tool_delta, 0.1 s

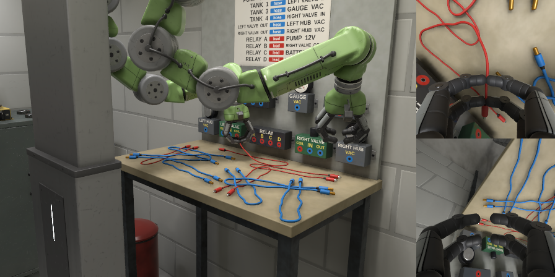R 336 216 976, 7 91 40, -98 0 19, 13, tips 18 -15 130, 18 14 130, -18 15 130, -18 -14 130. L 118 328 1421, 13 99 6, -99 13 -10, 0, tips 18 7 130, 18 -7 131, -18 -8 130, -18 7 129. Base. Camera 395, 0 21 98, 100 0 0

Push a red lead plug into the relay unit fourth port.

R500500500500500500501t500500500i500501500m500500500r500499500 L546479502506504541500t500484489i500525480m500523484r500478484 B500500500
